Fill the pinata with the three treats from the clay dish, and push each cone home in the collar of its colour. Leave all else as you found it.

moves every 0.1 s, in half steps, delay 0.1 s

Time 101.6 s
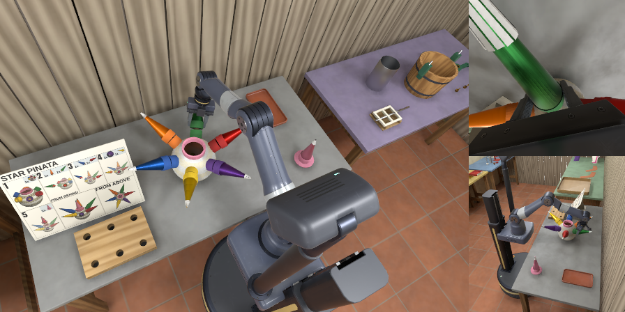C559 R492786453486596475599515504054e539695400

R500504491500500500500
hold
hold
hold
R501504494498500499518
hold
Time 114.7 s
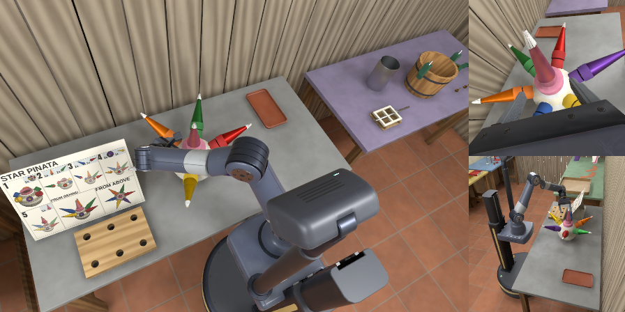C559 R481751405541567562583500444090e528671348

R495488488
hold
R500500500
hold
R502500501
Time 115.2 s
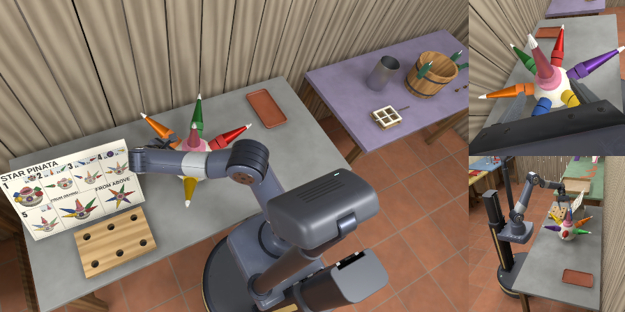C559 R479748402542567562583500444090e528671348

hold
hold
hold
hold
hold
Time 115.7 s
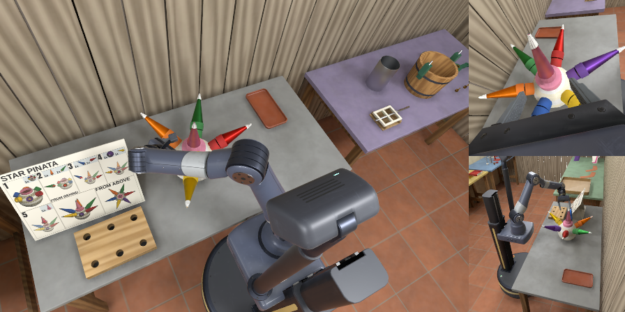C559 R479748402542567562583500444090e528671348

hold
hold
hold
hold
hold
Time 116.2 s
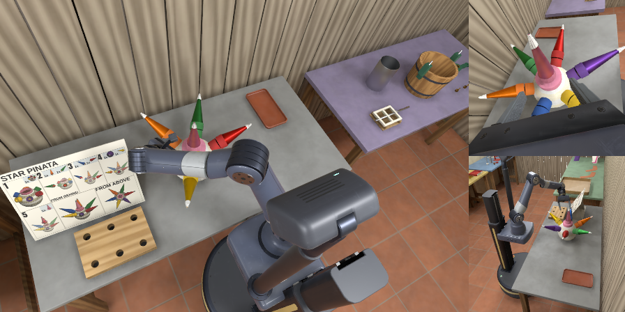C559 R479748402542567562583500444090e528671348

done
